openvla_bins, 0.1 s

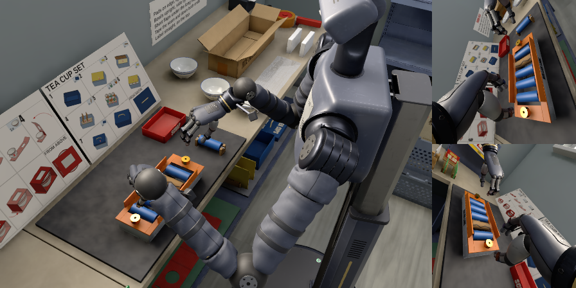R -65 -13 1347, -39 74 55, -80 2 -60, 46, tips 15 16 124, 24 78 126, 6 77 125, -10 40 66, -21 39 59. L -205 138 1177, -39 61 69, -4 73 -68, 47, tips 15 -16 124, 24 -77 126, 6 -77 125, -10 -40 66, -21 -39 60. Base. Camera 1055, 3 -74 -68

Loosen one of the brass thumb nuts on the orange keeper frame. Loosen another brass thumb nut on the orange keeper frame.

128 128 128 128 128 128 124 128 128 128 128 128 128 128 128 128 128 128 128 128 128 128 128 128 128 128 128 128 124 128 128 128 128 128 128 128 128 128 128 128 128 128 128 128 137 128 132
